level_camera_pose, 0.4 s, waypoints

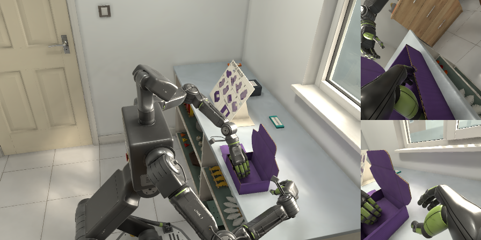R 434 1025 973, -27 70 67, 84 -16 51, 39, tips 15 20 124, 21 74 125, 4 75 125, -12 75 122, -28 77 109. L 306 1128 1188, 24 97 3, -18 2 98, 75, tips 14 -1 125, 20 -90 125, 4 -92 125, -13 -92 122, -28 -94 107. Base. Camera 1905, 1 56 83, 100 -1 0
R609756493473570567584484551039t500500500i500500500m500500500r500500500l500500500 L577782547524597503482502598075t500500500i500500500m500500500r500500500l500500500 B500500500

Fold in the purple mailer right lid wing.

R621757497482551584598500521034t500504500i500498500m500497500r500497500l500496500 L576785548523597504481500598075t501499500i501497501
